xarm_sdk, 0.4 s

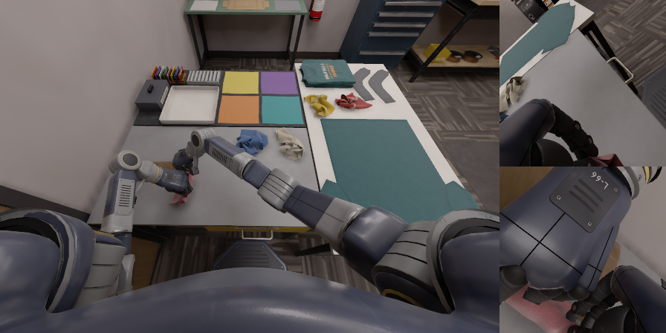R 449 266 875, 1 0 -100, 0 100 0, 0, tips 17 36 125, 26 51 126, 4 51 125, -10 43 56, -22 42 51. L 351 266 874, 0 0 -100, 0 100 0, 0, tips 14 -38 125, 24 -50 125, 8 -50 125, -10 -43 56, -22 -42 51. Base. Head 0 60. Camera 100 3 1530, 50 0 -87, 0 -100 0
right.set_servo_cartesian([448.8, 266.4, 875.0, 179.9, 0.4, -179.9])
right.set_gripper_position(0)
right.move_thumb(16.6, 36.4, 125.1)
right.move_index(26.3, 50.7, 125.7)
right.move_middle(3.8, 51.0, 125.4)
right.move_ring(-10.1, 43.2, 55.8)
right.move_little(-21.8, 41.9, 51.1)
left.set_servo_cartesian([351.3, 266.5, 874.4, -179.9, 0.2, 179.9])
left.set_gripper_position(0)
left.move_thumb(14.4, -38.1, 124.9)
left.move_index(24.4, -49.9, 125.0)
left.move_middle(8.4, -50.3, 125.3)
left.move_ring(-10.1, -43.2, 55.9)
left.move_little(-21.9, -41.6, 51.0)
base.move(0.0, 0.0, 0.0)
head.move(0.1, 60.0)

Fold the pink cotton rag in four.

right.set_servo_cartesian([448.3, 241.6, 857.3, 180.0, 0.3, -179.9])
right.move_thumb(17.9, 62.2, 114.9)
right.move_index(20.9, 38.7, 120.6)
right.move_middle(5.2, 40.6, 120.0)
right.move_ring(-10.0, 42.8, 55.7)
right.move_little(-21.2, 41.0, 51.8)
left.set_servo_cartesian([351.7, 241.5, 857.9, -179.9, 0.2, 179.9])
left.move_thumb(17.3, -64.1, 114.1)
left.move_index(21.0, -40.2, 120.4)
left.move_middle(5.5, -39.2, 119.4)
left.move_ring(-10.3, -43.5, 55.6)
left.move_little(-21.5, -41.6, 51.0)
base.move(0.0, 0.1, 0.0)
head.move(0.2, 60.0)
